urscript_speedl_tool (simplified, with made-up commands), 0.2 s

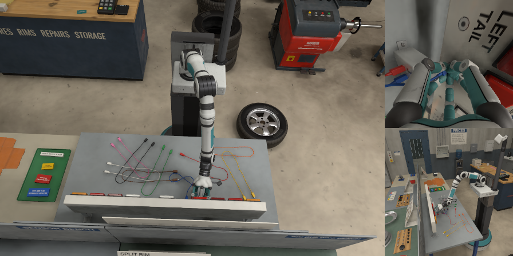R 91 1396 424, -16 53 -84, -66 -69 -31, 4, tips 0 -16 145, 6 -7 141, 5 3 139, -3 8 141, -13 4 143. Base. Camera 2393, 3 84 54, 100 -4 0

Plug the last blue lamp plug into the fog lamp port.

speedl(in_tool([0.009, 0.008, 0.021, -0.10, 0.06, -0.01]), a=5)
rq_move(237)
set_thumb([0.000, 0.000, 0.000])
set_index([0.000, 0.000, 0.000])
set_middle([0.000, 0.000, 0.000])
set_ring([0.000, 0.000, 0.000])
set_little([0.000, 0.024, -0.005])
set_base([0.000, 0.000, 0.00])
